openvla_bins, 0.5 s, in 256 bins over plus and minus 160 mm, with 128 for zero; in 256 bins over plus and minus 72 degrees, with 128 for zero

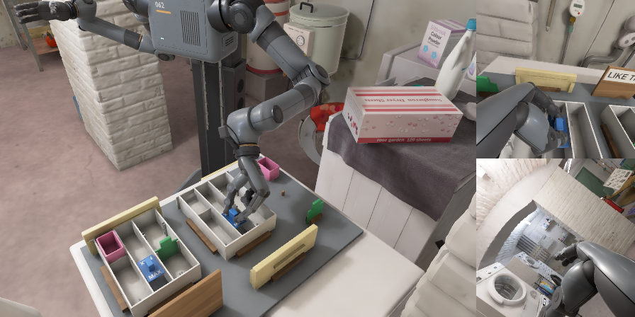R -707 -515 1153, 4 56 -83, -100 -1 -6, 96, tips 17 -13 122, 29 106 124, 6 107 125, -18 107 121. L -5 130 769, -51 86 8, -79 -50 37, 10, tips 17 -25 123, 24 -58 125, 6 -45 63, -14 -43 56. Base. Camera 646, 0 -78 -62

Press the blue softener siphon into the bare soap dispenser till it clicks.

128 128 128 128 128 128 255 128 128 128 128 128 128 128 128 128 128 128 128 128 128 128 128 128 128 68 127 138 129 129 111 129 128 129 133 128 130 133 128 128 128
